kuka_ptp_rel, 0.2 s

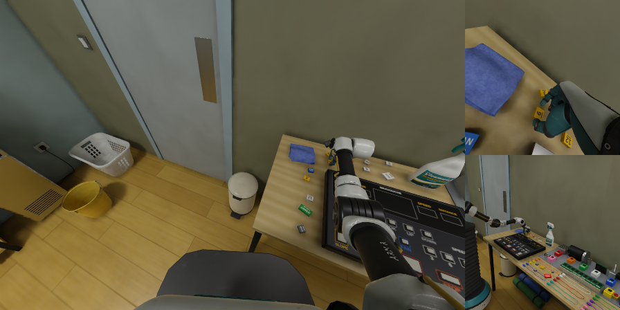R joints 44 22 46 15 -54 3, 623 -477 20, -1 0 -100, 95 -30 -1, 18, tips 15 23 124, 15 70 125, 6 43 74, -10 40 66, -22 39 59. Torso joints 399. Base. Camera 77 -1 649, 66 4 -75, 5 -100 0

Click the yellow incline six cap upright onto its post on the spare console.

PTP_REL {A1 0.16, A2 -0.15, A3 -1.11, A4 -0.01, A5 0.96, A6 -0.22}
GRIP(13.5)
SET_thumb({thumb_x 0.1, thumb_y 2.5, thumb_z 0.0})
SET_index({index_x 0.2, index_y -3.5, index_z 0.0})
